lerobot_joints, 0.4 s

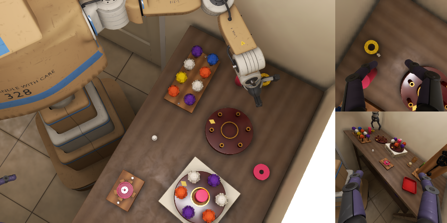R joints 27 63 -4 126 -67 19 146, 361 -209 285, 29 83 -48, 95 -20 23, 126, tips 0 -74 146, 0 74 147. L joints 100 73 -122 81 -64 -13 -103, 357 645 83, 13 32 -94, 93 -36 0, 64, tips 0 40 146, 0 -40 146. Torso joints 576. Base. Camera 608 156 1422, -24 12 -96, 46 89 0
{"right_j1.pos": 26.9, "right_j2.pos": 62.6, "right_j3.pos": -4.2, "right_j4.pos": 125.9, "right_j5.pos": -67.1, "right_j6.pos": 19.0, "right_j7.pos": 146.3, "right_grip.pos": 100, "right_thumb_x.pos": 0.0, "right_thumb_y.pos": -74.4, "right_thumb_z.pos": 146.1, "right_index_x.pos": 0.0, "right_index_y.pos": 73.6, "right_index_z.pos": 146.7, "left_j1.pos": 100.4, "left_j2.pos": 73.3, "left_j3.pos": -121.6, "left_j4.pos": 80.9, "left_j5.pos": -63.6, "left_j6.pos": -13.4, "left_j7.pos": -103.4, "left_grip.pos": 50, "left_thumb_x.pos": 0.0, "left_thumb_y.pos": 40.3, "left_thumb_z.pos": 145.6, "left_index_x.pos": 0.0, "left_index_y.pos": -39.8, "left_index_z.pos": 146.5, "t1.pos": 576.2, "forward.pos": 0.0, "left.pos": 0.0, "turn_left.pos": 0.0}

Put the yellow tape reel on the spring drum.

{"right_j1.pos": 27.0, "right_j2.pos": 62.6, "right_j3.pos": -4.2, "right_j4.pos": 125.9, "right_j5.pos": -67.1, "right_j6.pos": 19.0, "right_j7.pos": 146.3, "right_grip.pos": 100, "right_thumb_x.pos": 0.0, "right_thumb_y.pos": -74.4, "right_thumb_z.pos": 146.1, "right_index_x.pos": 0.0, "right_index_y.pos": 73.6, "right_index_z.pos": 146.7, "left_j1.pos": 95.5, "left_j2.pos": 74.4, "left_j3.pos": -122.1, "left_j4.pos": 63.4, "left_j5.pos": -60.0, "left_j6.pos": -2.9, "left_j7.pos": -109.0, "left_grip.pos": 50, "left_thumb_x.pos": 0.0, "left_thumb_y.pos": 40.5, "left_thumb_z.pos": 145.6, "left_index_x.pos": 0.0, "left_index_y.pos": -40.1, "left_index_z.pos": 146.5, "t1.pos": 576.2, "forward.pos": -0.1, "left.pos": 0.0, "turn_left.pos": 0.0}
